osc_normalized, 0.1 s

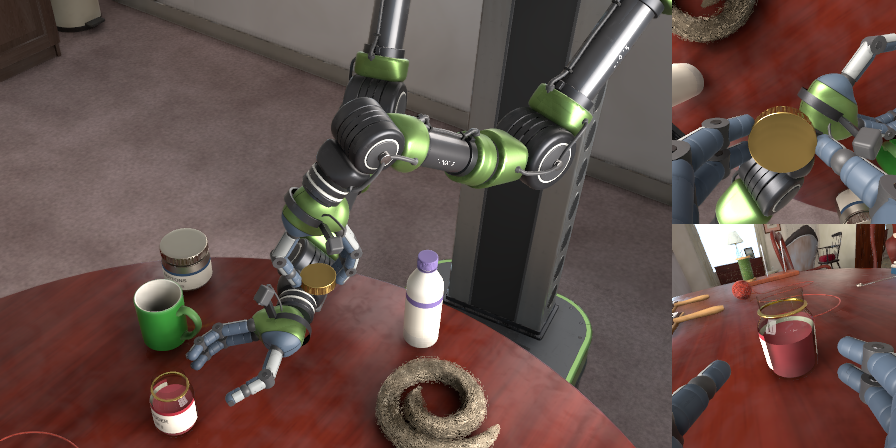R 783 -149 53, 93 -34 -17, -35 -93 -9, 84, tips 0 -51 145, 12 50 147, -12 50 147. L 633 -69 169, -1 0 -100, 72 -69 -1, 45, tips 0 32 145, 12 -30 147, -12 -30 147. Camera 1340 385 950, -66 -40 -63, -51 86 0

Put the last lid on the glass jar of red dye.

[-0.003, -0.001, -0.001, -0.025, -0.003, -0.011, -0.33, 0.000, 0.000, 0.000, 0.000, 0.000, 0.000, 0.000, 0.000, 0.000, 0.000, 0.000, 0.000, 0.000, 0.000, 0.000, 0.53, 0.000, 0.000, 0.000, 0.000, 0.000, 0.000, 0.000, 0.000, 0.000]
